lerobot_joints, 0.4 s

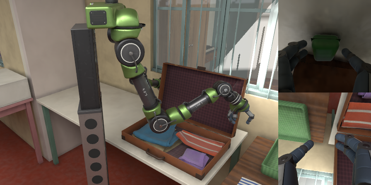R joints 0 14 106 -15 -70 -135, 657 -216 1072, 34 21 -92, -76 63 -14, 49, tips 0 -33 146, 12 32 146, -12 32 147. L joints 46 21 52 52 -85 111, 455 440 821, -13 -49 -86, 93 -37 7, 77, tips 0 48 145, 12 -47 147, -12 -46 147. Torso joints 739. Base. Camera -19 -1190 1699, 13 91 -39, 99 -15 -2
{"right_j1.pos": -0.2, "right_j2.pos": 14.5, "right_j3.pos": 106.0, "right_j4.pos": -15.1, "right_j5.pos": -70.2, "right_j6.pos": -135.0, "right_grip.pos": 39, "right_thumb_x.pos": 0.0, "right_thumb_y.pos": -33.5, "right_thumb_z.pos": 145.7, "right_index_x.pos": 11.5, "right_index_y.pos": 32.3, "right_index_z.pos": 146.4, "right_middle_x.pos": -11.5, "right_middle_y.pos": 32.3, "right_middle_z.pos": 146.7, "left_j1.pos": 46.4, "left_j2.pos": 21.3, "left_j3.pos": 51.8, "left_j4.pos": 51.6, "left_j5.pos": -85.2, "left_j6.pos": 111.3, "left_grip.pos": 61, "left_thumb_x.pos": 0.0, "left_thumb_y.pos": 47.8, "left_thumb_z.pos": 145.4, "left_index_x.pos": 11.5, "left_index_y.pos": -46.7, "left_index_z.pos": 146.9, "left_middle_x.pos": -11.5, "left_middle_y.pos": -46.3, "left_middle_z.pos": 146.8, "t1.pos": 738.8, "forward.pos": 0.0, "left.pos": 0.0, "turn_left.pos": 0.0}

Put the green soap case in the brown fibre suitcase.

{"right_j1.pos": -0.2, "right_j2.pos": 14.5, "right_j3.pos": 106.0, "right_j4.pos": -15.1, "right_j5.pos": -70.2, "right_j6.pos": -135.0, "right_grip.pos": 39, "right_thumb_x.pos": 0.0, "right_thumb_y.pos": -33.1, "right_thumb_z.pos": 145.7, "right_index_x.pos": 11.5, "right_index_y.pos": 31.8, "right_index_z.pos": 146.5, "right_middle_x.pos": -11.5, "right_middle_y.pos": 31.9, "right_middle_z.pos": 146.8, "left_j1.pos": 46.3, "left_j2.pos": 21.9, "left_j3.pos": 49.0, "left_j4.pos": 51.8, "left_j5.pos": -83.8, "left_j6.pos": 109.7, "left_grip.pos": 61, "left_thumb_x.pos": 0.0, "left_thumb_y.pos": 47.4, "left_thumb_z.pos": 145.4, "left_index_x.pos": 11.5, "left_index_y.pos": -46.3, "left_index_z.pos": 146.9, "left_middle_x.pos": -11.5, "left_middle_y.pos": -46.3, "left_middle_z.pos": 146.8, "t1.pos": 738.8, "forward.pos": -0.1, "left.pos": 0.1, "turn_left.pos": 0.0}
